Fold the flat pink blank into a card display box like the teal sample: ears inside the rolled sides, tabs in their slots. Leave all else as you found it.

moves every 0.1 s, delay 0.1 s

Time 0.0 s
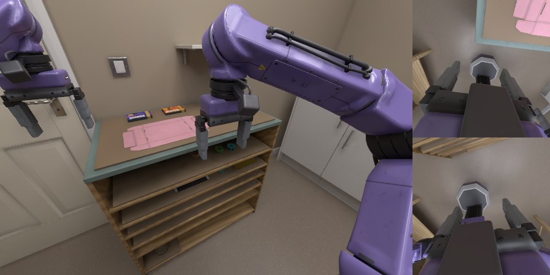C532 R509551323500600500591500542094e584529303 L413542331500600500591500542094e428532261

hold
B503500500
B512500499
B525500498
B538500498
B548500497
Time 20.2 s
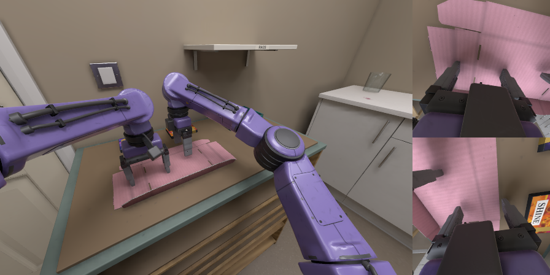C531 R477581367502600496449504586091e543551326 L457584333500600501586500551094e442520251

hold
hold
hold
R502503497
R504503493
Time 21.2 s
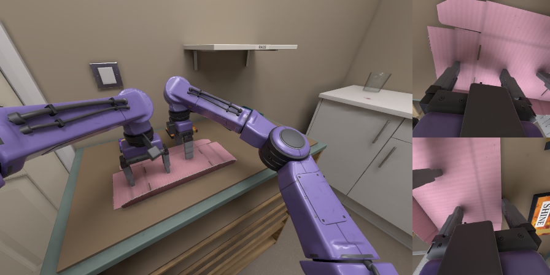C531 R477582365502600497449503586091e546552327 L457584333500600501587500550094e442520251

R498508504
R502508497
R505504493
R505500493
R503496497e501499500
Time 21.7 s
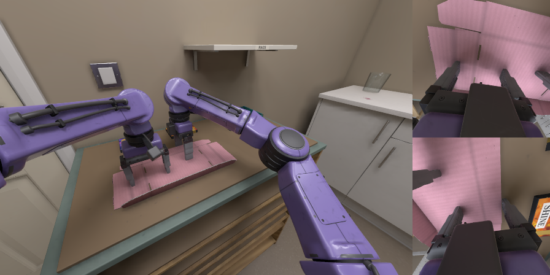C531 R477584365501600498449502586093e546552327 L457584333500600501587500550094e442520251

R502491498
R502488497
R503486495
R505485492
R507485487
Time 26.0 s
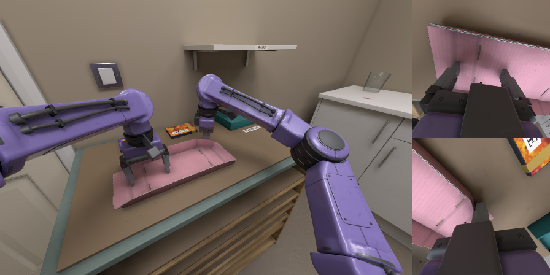C531 R498581375495599509506491599000e567551326 L456584333500600501587500550094e442520251

R474501477494509497500
R473501486494509497500
R476501495496509498500
R484500498497510499500
R503492494499510500500
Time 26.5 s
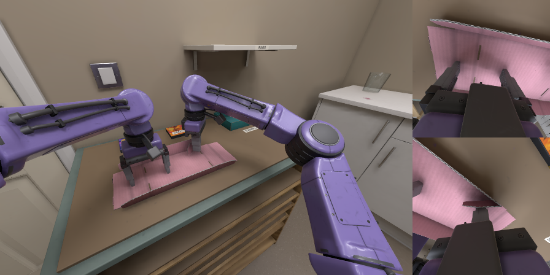C531 R489581365500600501521499598000e560546325 L457584333500600501587500550094e442520251

R522483487500509500500e524491492
R533480483500507500500
R534482482500506500500
R532485483499505500500
R533487482499505500500
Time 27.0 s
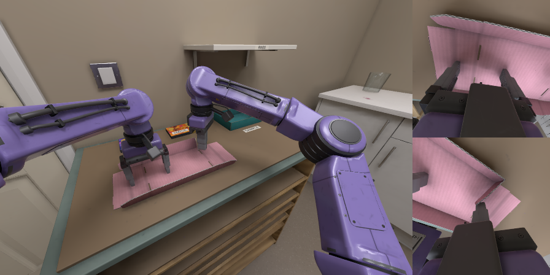C531 R497574359500600501534499594000e568542321 L457584333500600501587500550094e442520251

R537492474499506500500e540499484
R541498466499508500500e546504481
R536504465499507499500e542507481
R528508470499506499500e534508484
R522510474499505499500
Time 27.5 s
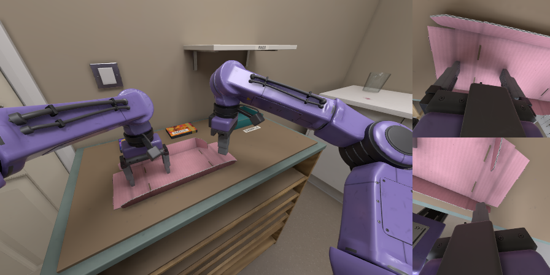C531 R514571346499600501543500590000e587542314 L456584333500600501587500550094e442520251

R519512477499505499500
R513520485499506500500
R504528498499508500500
R491524519499509500500
R481513536499510499500e478497516
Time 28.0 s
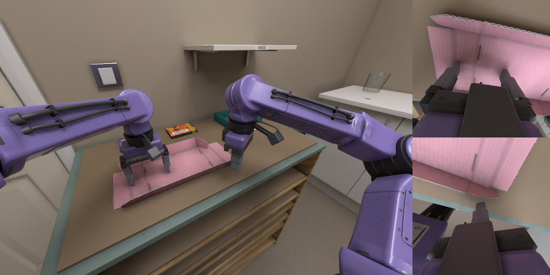C531 R522578337499600500552500586000e597547309 L456584333500600501587500550094e442520251

R473504538500509499500e468492518
R468501530500509500500
R464501516501509500500
R463501505500510500500
R466501494500510500500
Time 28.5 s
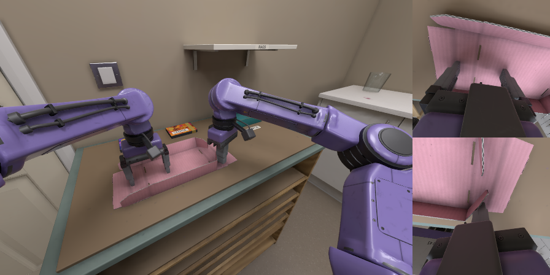C531 R510581349500600500564500577000e585543316 L457583333500600501587500550094e442520251

R472501488500510501500
R481501487501509501500e491494500
R488500491500509500500
R495492509500509500500
R501482529500510500500
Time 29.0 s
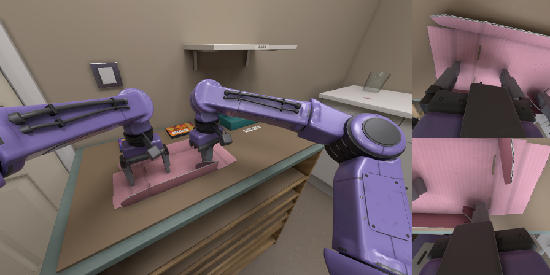C531 R499581344500600500575500566000e577539316 L457583333500600501587500550094e442520251

R512474541500510500500
R524474543500509500520e497497499
R537484542500509500500e508504500
R544497541500509500519e515510502
R541509533500506500500
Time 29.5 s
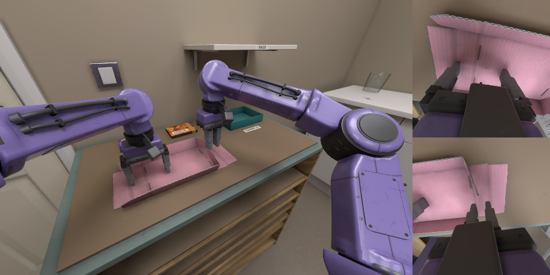C531 R506571359500600500584500554020e574537316 L457583333500600501587500550094e442520251

R534514525500503500511
R528517518
R525519516
R519526513
R513531510e513518504
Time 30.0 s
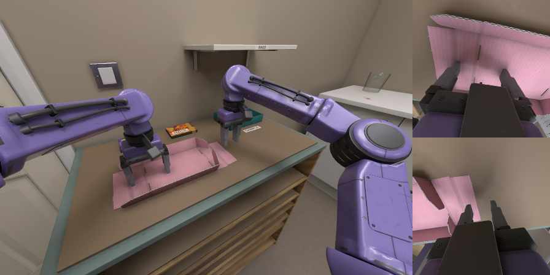C531 R522576371500600500587500549042e582542316 L457584333500600501587500550094e442520251

R507524506
R503513503
hold
hold
R495503499
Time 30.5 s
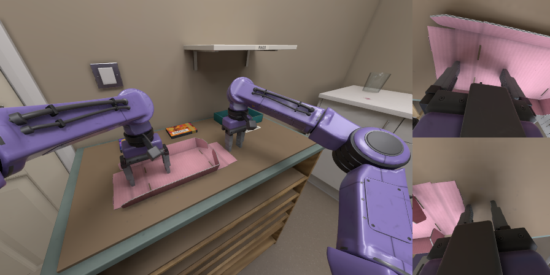C531 R526584373500600500587500549042e586547317 L457584333500600501587500550094e442520251

R491502497
R491497497
R494492499
R500493502
R503499504
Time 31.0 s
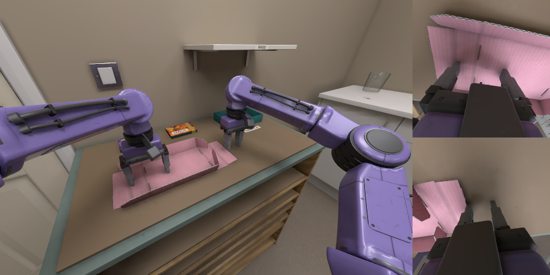C531 R524582372500600500587500549042e585546317 L456584333500600501587500550094e442520251

R504506505
R502509503
R496508500
R492504498
R492495498
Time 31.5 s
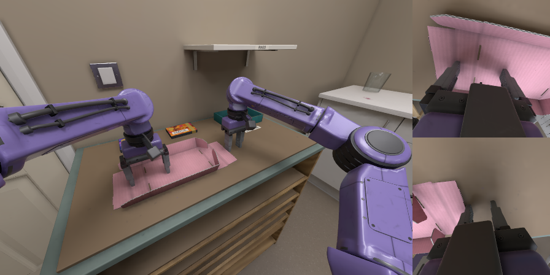C531 R525584372500600500587500549042e586547317 L457584333500600501587500550094e442520251

R494487499
R492478498e492491499
R489473497e489489499
R486473495
R483475493
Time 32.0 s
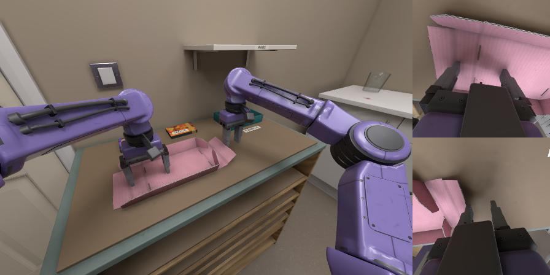C531 R523576371500600500587500549042e583543317 L456584333500600501587500550094e442520251

R480478491
R477482490
R475486489
R474490489
R474494489e486493500
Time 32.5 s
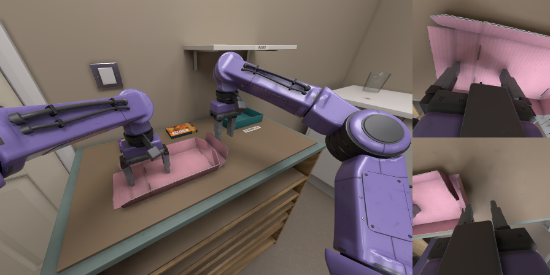C531 R514567366500600500587500549042e576537315 L457584333500600501587500550094e442520251

R474496489e487495500
R475500489e488496501
R476503489e489496500
R479507491e492498501
R482510493e494500502
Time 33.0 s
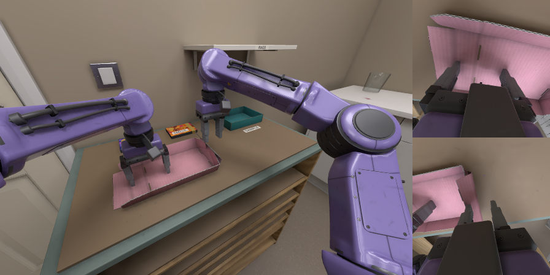C531 R503565360500600500587500549042e570534315 L457584333500600501587500550094e442520251

R487513495e497503503
R491516497
R496517500
R499517501
R501518503
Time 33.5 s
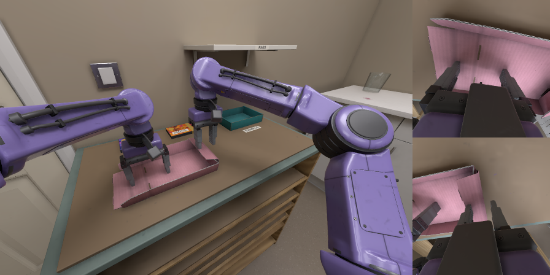C531 R498570357499600500587500549043e569535316 L457584333500600501587500550094e442520251

R502517503
R502503504
R502490503
R501497503
R498512501500500499492e501505503
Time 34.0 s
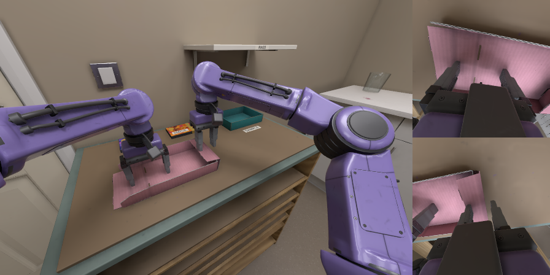C531 R499571357499600500587501549042e569535316 L457584333500600501587500550094e442520251

R494520499502500496500e497505505
R491518498503500493500
R492515498
R496508500501500496500
hold
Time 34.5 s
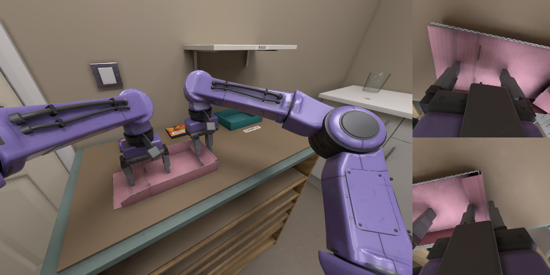C531 R497577356505600503587494549034e567535317 L457584333500600501587500550094e442520251

hold
hold
R499502502500500500500
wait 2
R501505503502500497496
R502507504503500494500
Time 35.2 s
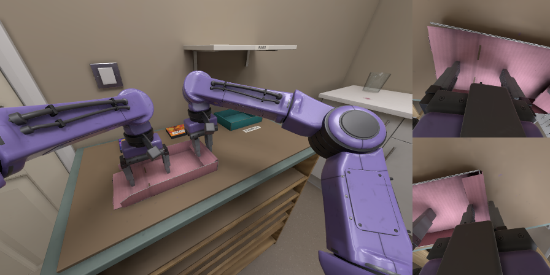C531 R496577356506600504587493549034e567535317 L457584333500600501587500550094e442520251

R502508504504500492500
R502507504503500493496
R503504504
R503501504501500498492
R503499504
